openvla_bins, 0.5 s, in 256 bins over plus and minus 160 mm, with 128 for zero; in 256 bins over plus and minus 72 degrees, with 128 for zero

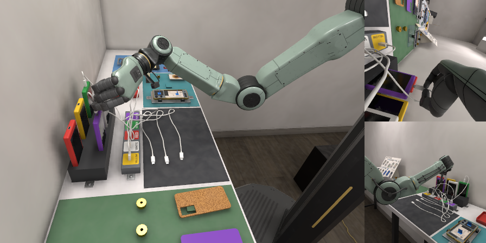R -245 -50 572, -91 42 -2, 25 51 -82, 0, tips 21 45 128, 24 67 134, 8 54 76, -14 52 67. Base. Camera 532, 9 -79 -61

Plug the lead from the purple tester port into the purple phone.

128 129 128 128 128 128 1 127 122 134 127 133 134 128 129 125 128 129 126 128 128 128
